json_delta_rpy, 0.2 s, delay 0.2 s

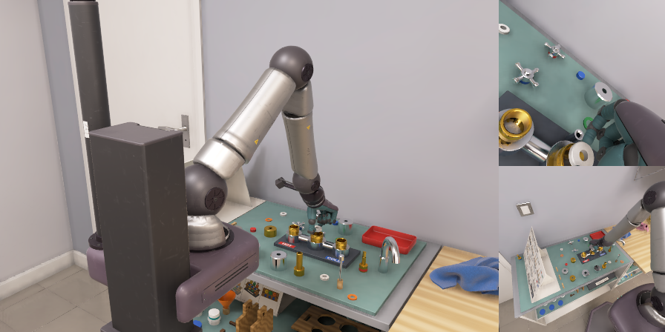R 570 -21 79, 0 0 -100, 100 0 0, 15, tips 18 26 106, 17 66 108, 6 45 64, -10 42 57, -22 41 52. Base. Camera -604 -604 724, 77 55 -32, 58 -81 -1

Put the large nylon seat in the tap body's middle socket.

{"arm": {"position": {"x": -0.3, "y": -0.1, "z": -6.5}, "grip": 0.12, "thumb": {"thumb_x": -0.4, "thumb_y": -1.5, "thumb_z": 0.3}}}
